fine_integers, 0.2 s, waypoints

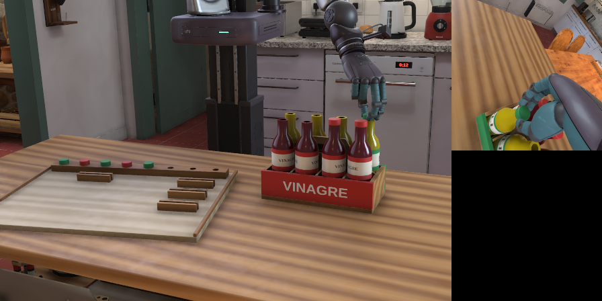R 432 572 199, 2 1 -100, 74 68 2, 20, tips 14 27 124, 24 62 125, 6 62 125, -10 43 56, -22 41 51. Base. Camera 1805 860 535, -87 -41 -29, -42 91 -3
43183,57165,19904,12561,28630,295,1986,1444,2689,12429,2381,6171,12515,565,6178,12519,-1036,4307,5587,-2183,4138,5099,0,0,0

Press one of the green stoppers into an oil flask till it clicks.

43153,57162,20008,12557,28627,299,2752,1444,2189,12429,2381,6671,12515,565,6678,12519,-1071,4257,5625,-2104,4054,5180,1,-1,-1
